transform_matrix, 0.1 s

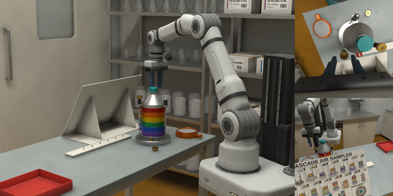R 55 -586 245, 1 0 -100, 97 23 1, 40. Base. Camera 1144 1181 621, -50 -84 -20, -86 51 0
matrix: -0.232 0.973 0.010 0.055 0.973 0.232 -0.005 -0.586 -0.007 0.009 -1.000 0.245; gripper: 0.040
base: 0.000 0.000 0.000

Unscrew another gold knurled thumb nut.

matrix: -0.235 0.972 0.009 0.055 0.972 0.235 -0.005 -0.586 -0.007 0.008 -1.000 0.242
